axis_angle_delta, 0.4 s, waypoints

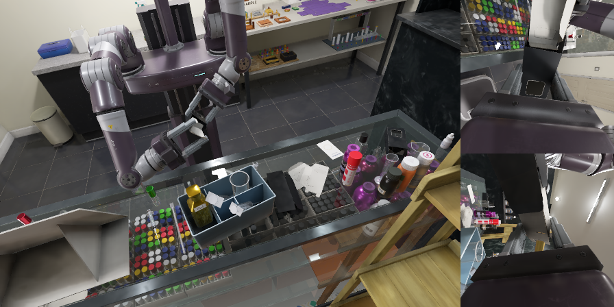R 512 10 238, -15 94 31, -31 -34 89, 52. L 384 17 192, 25 -76 -59, -29 -65 71, 55. Base. Camera 1073 14 682, -70 10 -70, 24 96 -11

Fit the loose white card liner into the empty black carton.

right position: -1.4 0.2 -1.0; rotation: -0.93 0.36 -0.04 6.8; gripper: 4.9
left position: 0.0 0.0 0.0; gripper: 5.1
base: 0.0 0.0 0.0
